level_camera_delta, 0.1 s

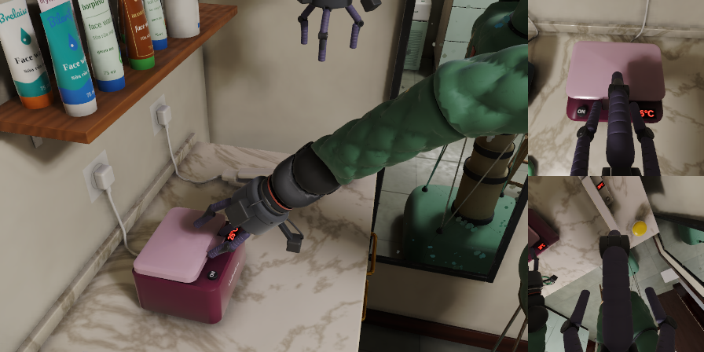R 124 313 886, 0 100 0, 26 0 97, 102. L -89 538 591, -69 70 18, -12 -35 93, 52. Camera 677, 0 57 82, 100 0 0

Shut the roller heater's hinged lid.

R500500500500500500500 L501503501500500499497
